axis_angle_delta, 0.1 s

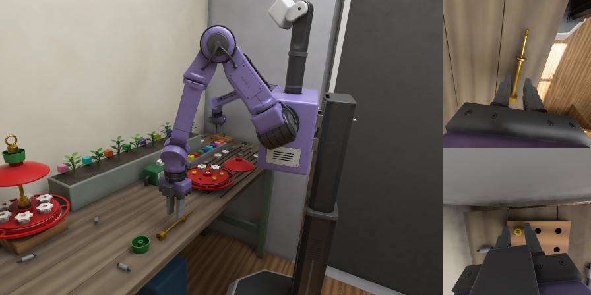R 528 -678 844, -3 -29 -96, -100 9 0, 31. L 355 331 861, 0 0 -100, -98 20 0, 28. Base. Camera -5 1071 1381, 26 -91 -33, -95 -30 5

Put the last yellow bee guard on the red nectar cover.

right position: 0.1 0.0 -0.9; rotation: -0.04 -0.19 0.98 0.3
left position: 0.0 0.0 0.0
base: 0.0 0.0 0.0
